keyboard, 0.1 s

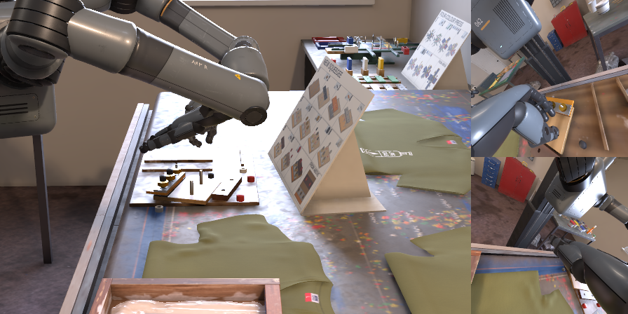R -85 466 1326, -3 100 3, -79 -5 62, 28, tips 58 103 74, 33 143 96, 6 153 101, -22 145 97. L -80 540 1761, -1 100 -1, 83 2 56, 18, tips 16 -29 124, 25 -64 125, 6 -64 125, -13 -40 66. Base. Camera 657, 0 32 95, 100 0 0

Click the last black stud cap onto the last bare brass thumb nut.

L> d6 f15 w4
